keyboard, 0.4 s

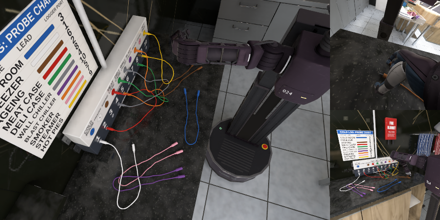R 152 875 837, 12 93 35, 81 11 -58, 39, tips 13 3 100, 13 72 97, 6 36 62, -8 34 56, -18 33 50. Base. Camera 903, -3 87 50, 100 3 0

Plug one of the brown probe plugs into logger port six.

> a3 f1 s4 l1 x22 thumb 2 12 -3 index 1 -9 -2
